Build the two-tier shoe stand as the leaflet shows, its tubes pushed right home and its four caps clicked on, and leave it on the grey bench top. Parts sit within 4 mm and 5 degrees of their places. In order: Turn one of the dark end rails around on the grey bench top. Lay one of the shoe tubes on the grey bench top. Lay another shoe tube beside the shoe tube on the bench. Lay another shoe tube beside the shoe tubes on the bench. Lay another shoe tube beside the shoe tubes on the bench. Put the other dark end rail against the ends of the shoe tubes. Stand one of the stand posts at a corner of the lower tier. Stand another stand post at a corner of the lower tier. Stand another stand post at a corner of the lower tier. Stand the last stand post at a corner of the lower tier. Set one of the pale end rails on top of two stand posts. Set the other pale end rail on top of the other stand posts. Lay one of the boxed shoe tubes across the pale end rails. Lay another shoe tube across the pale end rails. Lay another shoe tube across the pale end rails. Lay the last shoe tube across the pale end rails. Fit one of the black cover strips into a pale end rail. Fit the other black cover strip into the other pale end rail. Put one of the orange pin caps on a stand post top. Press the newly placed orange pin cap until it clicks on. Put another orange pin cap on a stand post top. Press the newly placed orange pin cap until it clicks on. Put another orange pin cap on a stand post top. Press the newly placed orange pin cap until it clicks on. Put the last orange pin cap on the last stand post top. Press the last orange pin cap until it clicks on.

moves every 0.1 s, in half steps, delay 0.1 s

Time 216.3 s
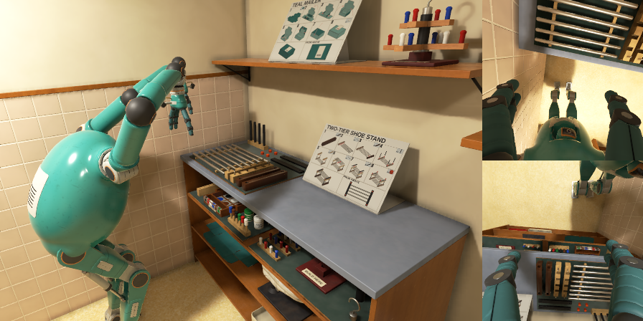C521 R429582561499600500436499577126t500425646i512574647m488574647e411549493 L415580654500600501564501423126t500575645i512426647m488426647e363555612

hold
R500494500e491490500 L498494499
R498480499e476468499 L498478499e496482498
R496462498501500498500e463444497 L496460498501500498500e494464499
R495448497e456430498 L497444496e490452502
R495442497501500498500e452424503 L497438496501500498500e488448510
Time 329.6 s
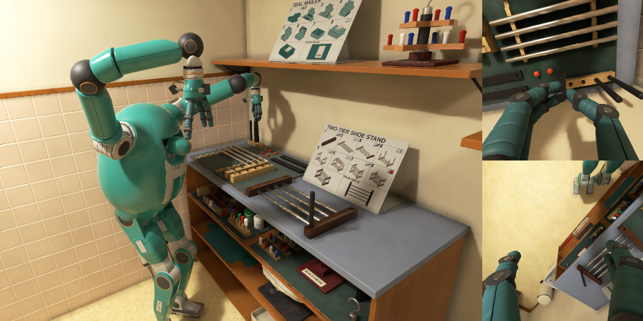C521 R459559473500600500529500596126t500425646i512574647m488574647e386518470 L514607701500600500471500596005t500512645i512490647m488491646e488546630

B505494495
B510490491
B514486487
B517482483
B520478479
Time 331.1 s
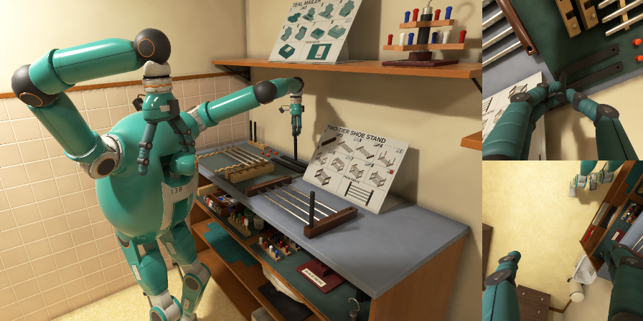C521 R448559407500600500552500585126t500425646i512574647m488574647e378518425 L560607612500600500496500600005t500512645i512490647m488491646e516546555

B536460463
B535461464
B534463466
B532465467
B530467469
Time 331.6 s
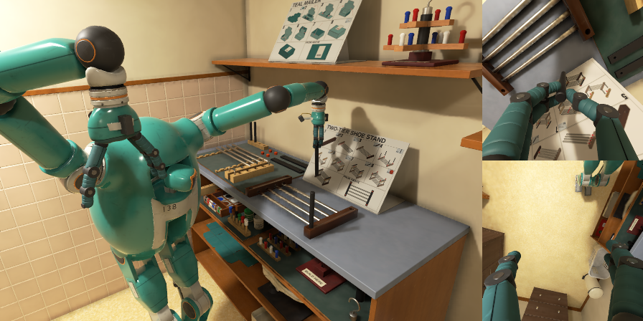C521 R436559374500600500563500577126t500425646i512574647m488574647e368518401 L574607563500600500510500600005t500512645i512490647m488491646e523546512

Lt500490496i500510496m500505499 B528470471
B526472474
B523476477
Lm500506498 B519479481
Lm500506497 B516483484
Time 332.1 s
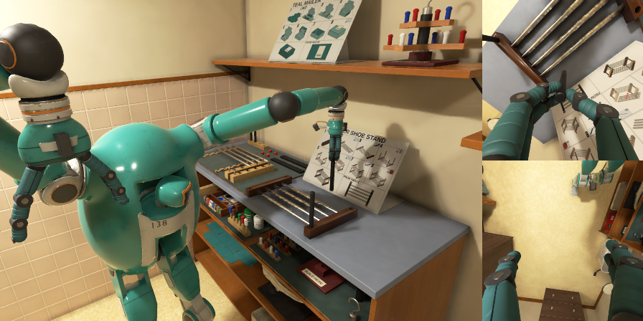C521 R424559351500600500571500571126t500425646i512574647m488574647e359518384 L581607525500600500520500598005t500512645i512490647m488490647e524546478

B513487487
Li500511495 B509491491
B505495495
hold
hold
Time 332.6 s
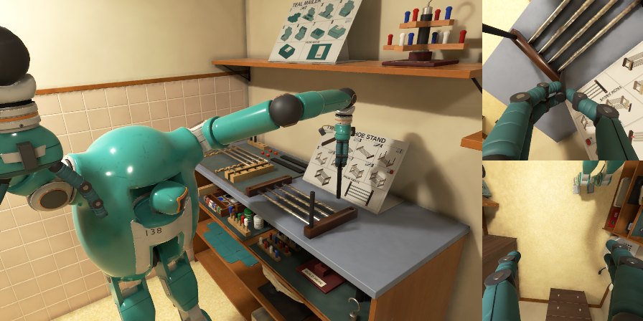C521 R419559343500600500573500568126t500425646i512574647m488574647e355518377 L582607511500600500523500597005t500512645i512490647m488491646e524546464

hold
hold
hold
hold
hold
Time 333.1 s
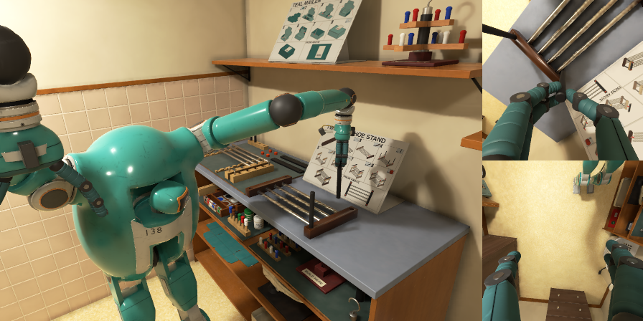C521 R419559344500600500573500568126t500425646i512574647m488574647e355518378 L582607512500600500523500597005t500512645i512490647m488491646e524546464

hold
L509506490
L519512479
L527516467
L528518465
L525516467
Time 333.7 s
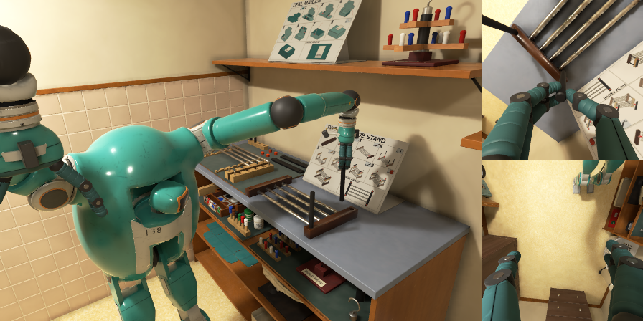C521 R419559344500600500573500568126t500425646i512574647m488574647e355518377 L585609508500600500523500597005t500512645i512490647m488491646e525548464

L518512477
L510506488
hold
hold
hold
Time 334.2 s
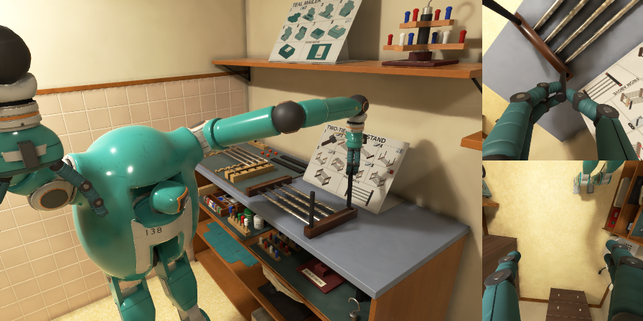C521 R419559344500600500573500568126t500425646i512574647m488574647e355518377 L589612503500600500523500597005t500512645i512490647m488491646e526551463

L509504505
L516508509
L518510513
L516508511
L511510506
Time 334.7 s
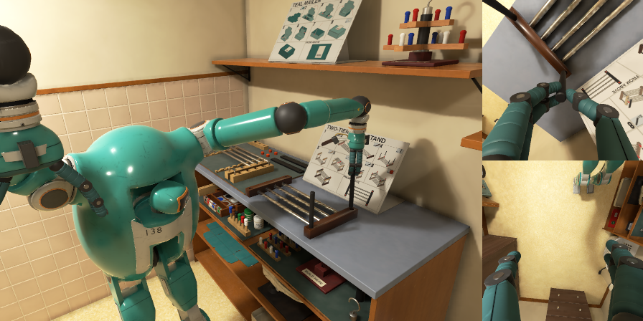C521 R419559344500600500573500568126t500425646i512574647m488574647e355518377 L592613505500600500523500597005t500512645i512490647m488491646e528553466

L504514501
L500516500
L500516500
L502516502498500502500
L505516503
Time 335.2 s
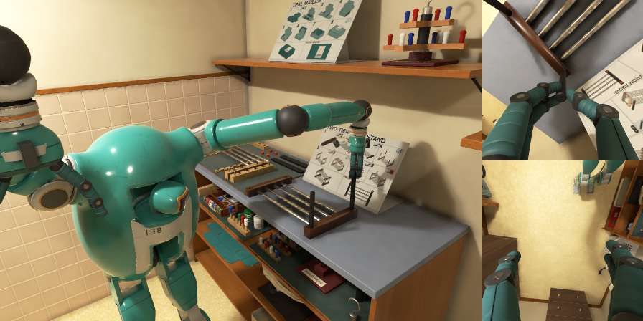C521 R419559344500600500573500568126t500425646i512574647m488574647e355518377 L593617505500600500523500597005t500512645i512490647m488491646e529555467

L503510504498500502500
hold
L500498500
hold
L500500500
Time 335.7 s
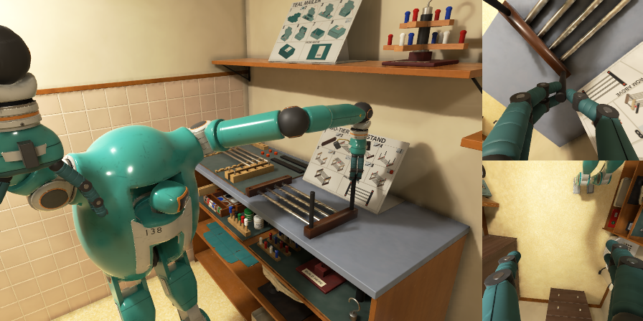C521 R419559344500600500573500568126t500425646i512574647m488574647e355518377 L594619506498600499523501597005t500512645i512490647m488491646e530556469

L502506502498500502500
L504512501
L507514503499500504500
L504512501499500504500t500492497i500507497m500504499
L502508502t500497499i500503499m500501500
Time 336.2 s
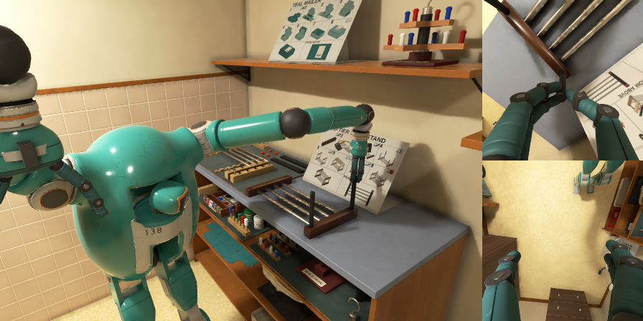C521 R419559344500600500573500568126t500425646i512574647m488574647e355518377 L595621506496600498523503597005t500512645i512490647m488491646e531558471

Lt500501500i500499500m500499500
Lt500502500i500498500m500498500
Lt500503500i500497500m500497500
Lt500504500i500496500m500495500
Lt500510500i500489500m500489500
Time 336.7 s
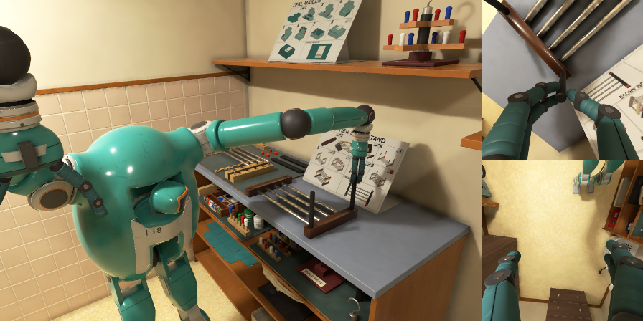C521 R419559344500600500573500568126t500425646i512574647m488574647e355518377 L595622506495600498523503597010t500515646i512487647m488488647e532559472

Lt500507500i500491500m500491500
Lt500504500i500494500m500494500
Lm500498500
L500496500
L500478500
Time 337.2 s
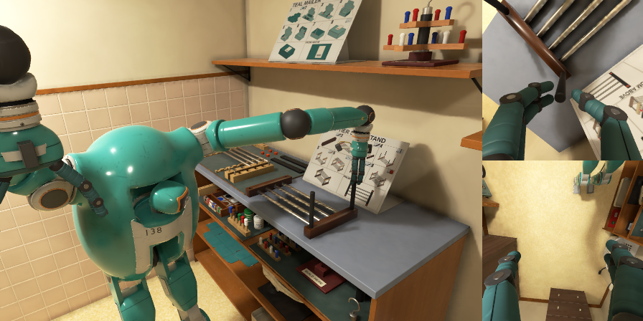C521 R419559344500600500573500568126t500425646i512574647m488574647e355518377 L595622506495600498523503597026t500522646i512478647m488479647e532559472

L500454502i500501500
L494432513
L487424529
L475444555
L463472581500500500500
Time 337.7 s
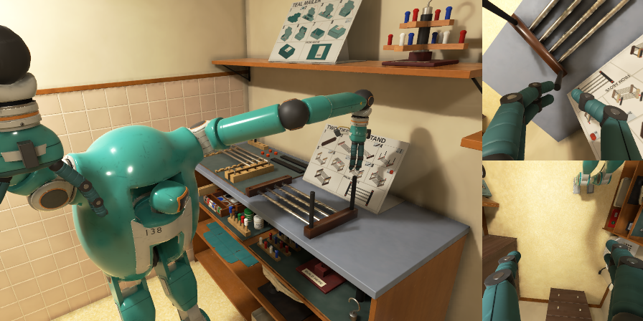C521 R419559344500600500573500568126t500425646i512574647m488574647e355518377 L593607510496600498523503597026t500522646i512479647m488479647e531552474

L459492592
L459498594e501480532
L457500594502500498500
L457500595
L457502594
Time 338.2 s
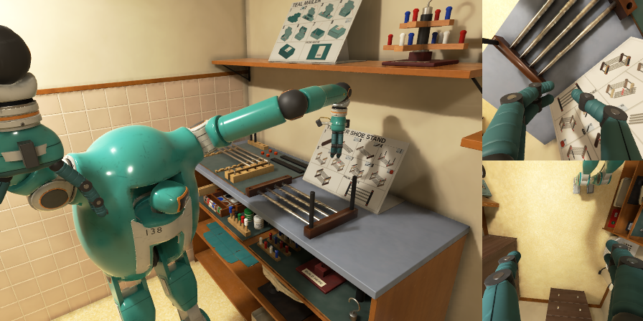C521 R419559344500600500573500568126t500425646i512574647m488574647e355518377 L582605535497600498523503597026t500522646i512479647m488479647e531546482

L459502594502500500500
L459500594
L457500595
L457500595502498500500
L457502595502498498500
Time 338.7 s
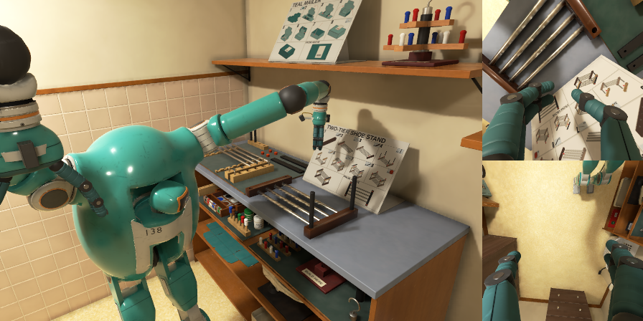C521 R419559344500600500573500568126t500425646i512574647m488574647e355518377 L570605561497600499523502597026t500522646i512479647m488479647e533544496

L459504592
L459506592
L459508594502500500500
L457512595
L461514590502500498500
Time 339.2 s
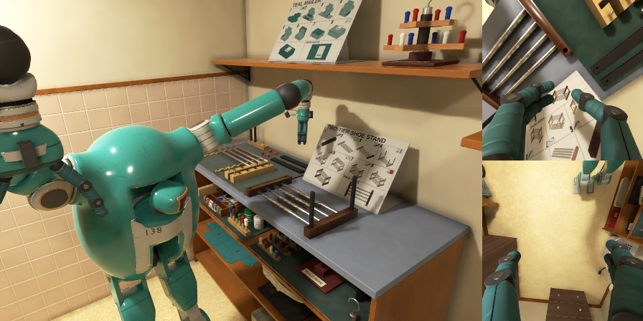C521 R419559344500600500573500568126t500425646i512574647m488574647e355518377 L559606586498600499522501598026t500522646i512479647m488479647e533545515

L463516583
L471512566
L479508546
L490504524502500500500
hold
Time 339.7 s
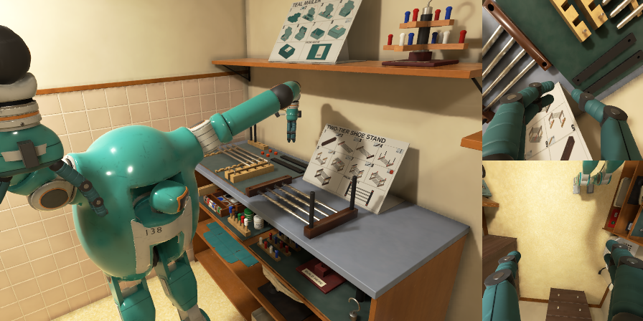C521 R419559344500600500573500568126t500425646i512574647m488574647e355518377 L551609604499600500522501598026t500522646i512479647m488479647e529548532

hold
hold
hold
B496502500
B490505500
B483508500
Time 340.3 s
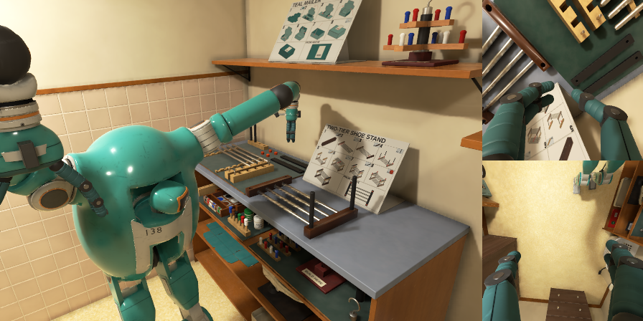C521 R419559344500600500573500568126t500425646i512574647m488574647e355518378 L551609604499600500522500598026t500522646i512479647m488479647e529548533

B476511500
B469515500
B462518499
B457520499
B452522500
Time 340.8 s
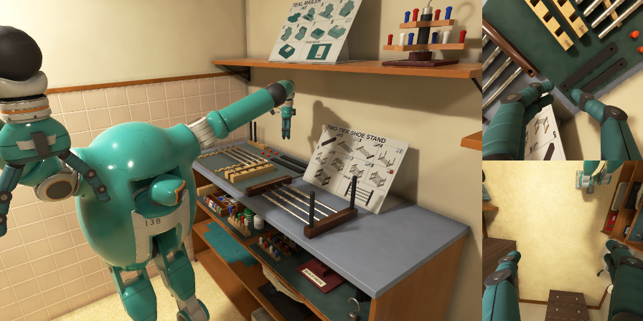C521 R414559358500600500573500568126t500425646i512574647m488574647e350518393 L546609618499600500522500598026t500522646i512479647m488479647e524548548

B447525500
B443527500
B440529499
B438530499
B436530499
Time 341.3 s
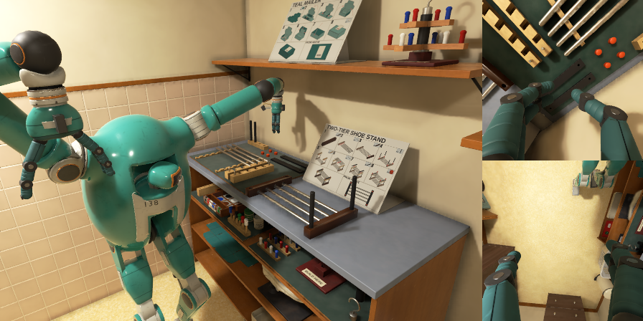C521 R405559389500600500573500568126t500425646i512574647m488574647e340518423 L537609649499600500522500597026t500522646i512479647m488479647e515548578

B435530500
B434531500
B435531500
B437530499
B439529499
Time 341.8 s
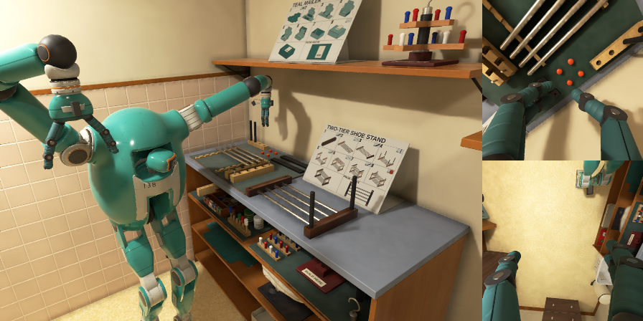C521 R393559426500600500573500568126t500425646i512574647m488574647e329518460 L526609686499600500522500597026t500522646i512479647m488479647e503548615

B442527499
B445525500
B450523500
L500500498 B455522500
B461519500
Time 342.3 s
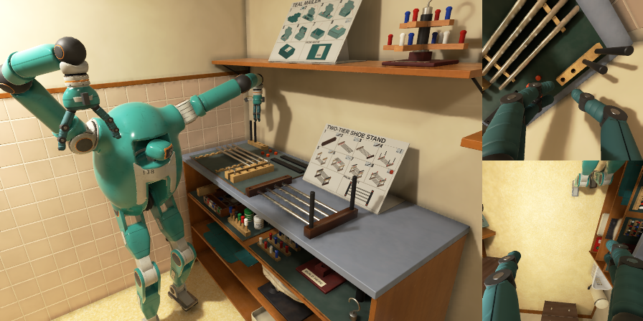C521 R382559459500600500574500568126t500425646i512574647m488574647e319518493 L516609718499600500523500597026t500522646i512479647m488479647e493548647

B467516500
B473512499
B480509499
B487506500
B494503500
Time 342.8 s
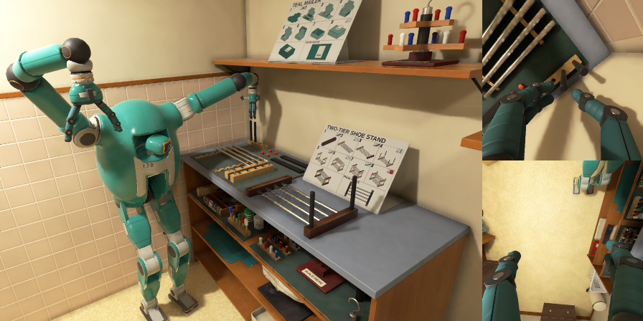C521 R377559477500600499574500568126t500425646i512574647m488574647e313518510 L511609736499600500523500597026t500522646i512479647m488479647e488548664

hold
hold
hold
hold
hold
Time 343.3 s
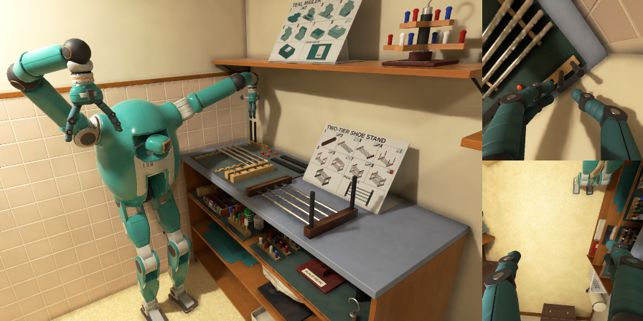C521 R377559477500600500574500568126t500425646i512574647m488574647e313518512 L510609736499600500523500597026t500522646i512479647m488479647e488548665

hold
hold
L507514495
L514530489500498500500
L513540492
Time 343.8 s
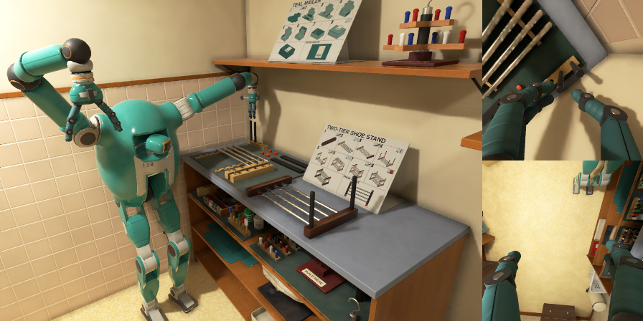C521 R376559478500600500574500568126t500425646i512574647m488574647e312518512 L511610736499600500523500597026t500522646i512479647m488479647e488548665

L507540495t500495500i500505500m500504500
L502538498i500506500m500505500
L500532500t500495500i500506500m500505500
L500520500t500495500i500506500m500505500
Lt500495500i500506500m500505500
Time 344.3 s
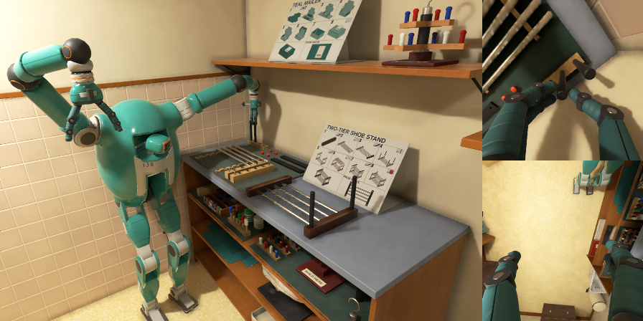C521 R376559478500600500574500568126t500425646i512574647m488574647e313518512 L513620735499600500522500598017t500518646i512484647m488483647e489550665

Lt500495500i500506500m500505500
Lt500495500i500506499m500505500
Lt500499500i500502499m500505500
Lt500497498i500504498m500502499
L500498500t500493497i500506498m500504498
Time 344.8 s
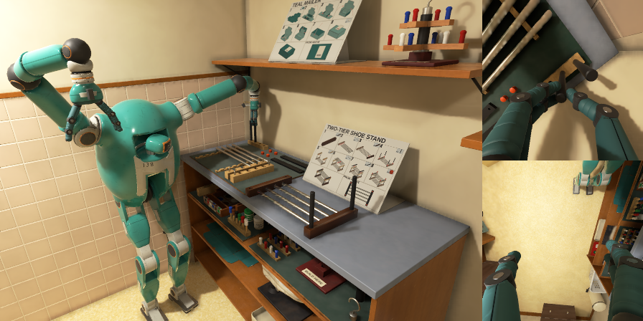C521 R376559478500600500574500568126t500425646i512574647m488574647e312518512 L513621735499600500522500598007t500513646i512489647m488488647e489550665

L500484500t500488495i500509497m500506497
L500470500t500491497i500507498m500505498
L500464500
L499468496m500506498
L498476478
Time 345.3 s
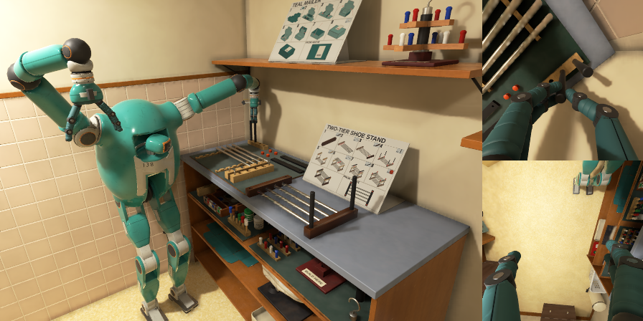C521 R376559478500600500574500568126t500425646i512574647m488574647e313518512 L513616735499600500522500598005t500512646i512491647m488489647e489549665

L498486454
L499488425
L497484405
L496482397
L494484396
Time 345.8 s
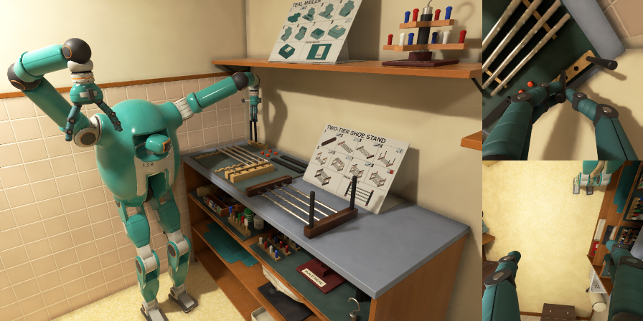C521 R377559478500600500574500568126t500425646i512574647m488574647e313518512 L512611720499600500522500598005t500512646i512491647m488489647e491545649

L494486396t500491496i500507497m500507497
L496486395498500500500t500490495i500508496m500508496
L495490393t500489495
L495492393
L495494393m500508497
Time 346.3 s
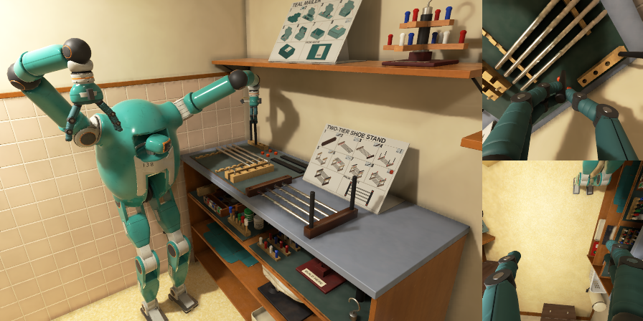C521 R376559478500600500574500568126t500425646i512574647m488574647e313518512 L511608692500600500522500598004t500512645i512491647m488489646e489540621

L495496393
L495500393
L496500395
L496498395
L495498393498502500500
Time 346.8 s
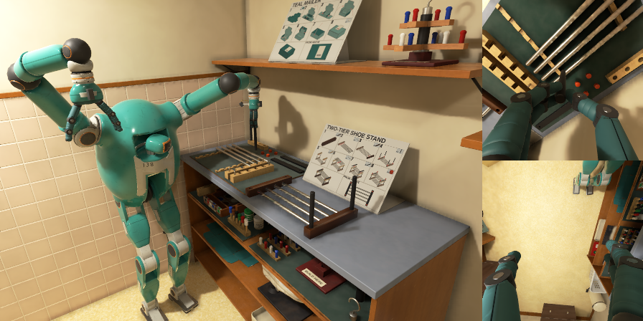C521 R376559478500600500574500568126t500425646i512574647m488574647e313518512 L510607663500600500522500598004t500511645i512491647m488489646e479541595

L495500393
L496500395e438510436
L496500395e437510442
L496498395
L496502395
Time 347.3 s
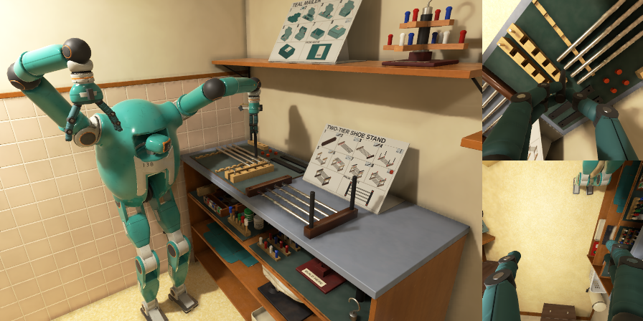C521 R376559478500600500574500568126t500425646i512574647m488574647e312518512 L509607635500600500523500597004t500511645i512491647m488489646e462544576

L497500393
L495502393
L495504393
L496506395
L496506395498502500500e451516478
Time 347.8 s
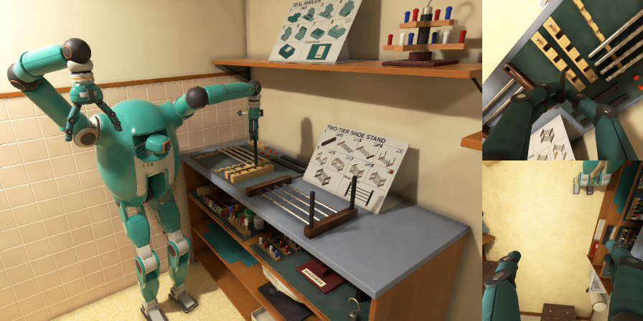C521 R376559478500600500574500568126t500425646i512574647m488574647e313518512 L507608606500600500523500597004t500511645i512491647m488489646e445551564

L496508395e456514483
L496510395e461516487
L496510399
L497510405
L497508423
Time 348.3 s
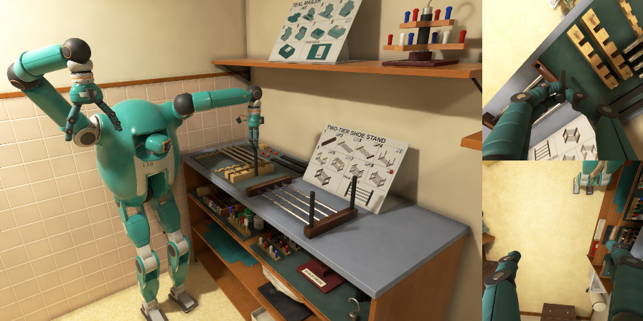C521 R376559478500600500574500568126t500425646i512574647m488574647e312518512 L506610578500600500524500597004t500511645i512491647m488489646e434556559

L498506445
L499504472
hold
hold
hold
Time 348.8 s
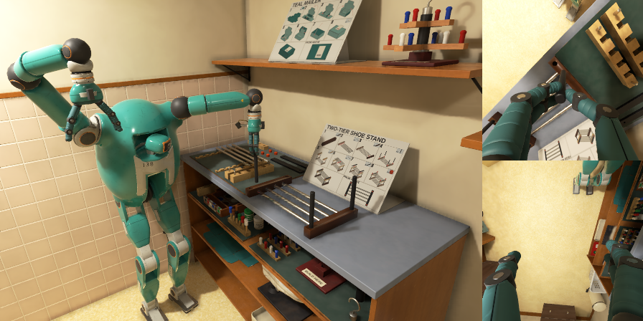C521 R376559478500600500574500568126t500425646i512574647m488574647e313518512 L506612565500600499523501597004t500511645i512491647m488489646e432559558

L486502488
L471506477
L465508472
L468510477
L481512485
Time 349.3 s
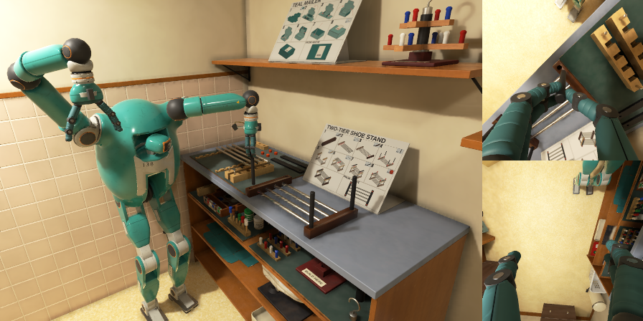C521 R376559478500600500574500568126t500425646i512574647m488574647e313518512 L501613561500600499524501597004t500511645i512491647m488489646e427560557

L495514495
L500516500
L500516502
L500516502498500500500
L502514502
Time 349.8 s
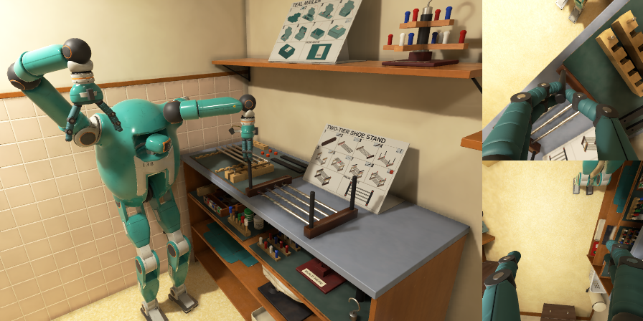C521 R377559478500600500574500568126t500425646i512574647m488574647e313518512 L499617560500600499524501597004t500511645i512491647m488489646e424563557

L502510502
hold
hold
Li500507497m500509496
hold
L500504502498500502500
